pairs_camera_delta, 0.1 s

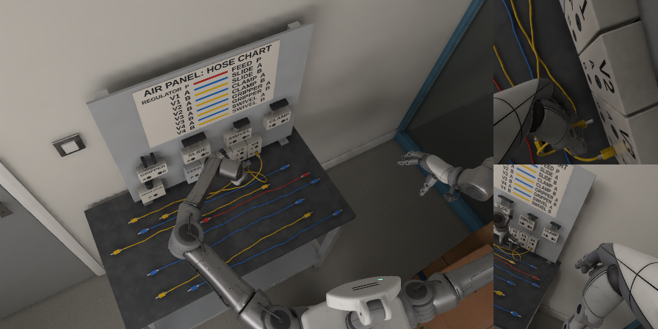R 548 43 1380, -29 37 88, -42 -88 24, 104, tips 9 -10 133, 25 112 135, 6 113 135, -11 113 131. L 1 10 1773, 57 -34 75, 44 -64 -63, 0, tips 18 -40 122, 19 -62 123, 7 -48 68, -11 -46 60. Base. Camera 1598, 2 -50 -87

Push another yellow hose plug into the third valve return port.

R: position x=+0 y=+0 z=+0 index index_x=+0 index_y=+0 index_z=+0 middle middle_x=+0 middle_y=+0 middle_z=+0 ring ring_x=+0 ring_y=+0 ring_z=+0 | L: position x=+0 y=-1 z=+0 rotation rx=+0.1 ry=+0.0 rz=+0.0 thumb thumb_x=+1 thumb_y=-8 thumb_z=-3 index index_x=+1 index_y=+7 index_z=-3 middle middle_x=+0 middle_y=+0 middle_z=+0 ring ring_x=+0 ring_y=-1 ring_z=+0 | base forward=+0 left=+0 turn_left=+0.0
